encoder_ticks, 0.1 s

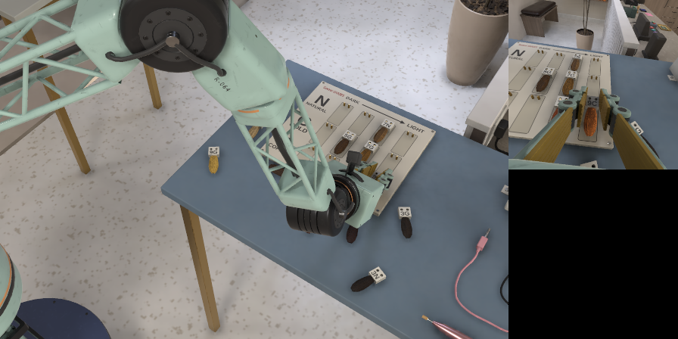R joints -37 61 101 -66 -46 20, 652 740 55, 0 82 -57, 100 0 0, 24. Torso joints 227. Camera 914 -45 1082, -38 49 -78, 81 58 -3
1631,2740,3203,1299,1524,2272,24,227

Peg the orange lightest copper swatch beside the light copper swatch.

1630,2746,3202,1306,1522,2264,0,227
